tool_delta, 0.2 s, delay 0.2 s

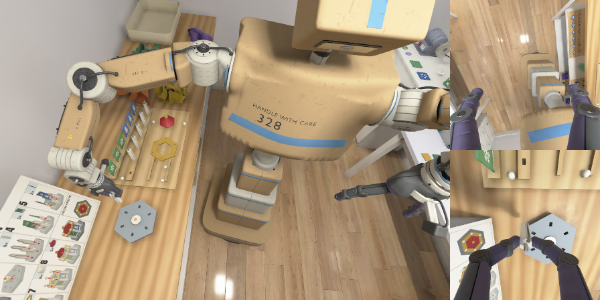R -363 832 262, 1 100 0, 100 -1 -9, 12, tips 0 -14 146, 0 15 146. L 366 439 131, 0 100 0, -97 0 23, 126, tips 0 75 146, 0 -74 147. Base. Camera 972, 7 86 50, 100 -8 0

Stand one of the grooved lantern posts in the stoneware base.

R446526499501501421488t500513494i500480491 L500500500 B500500500
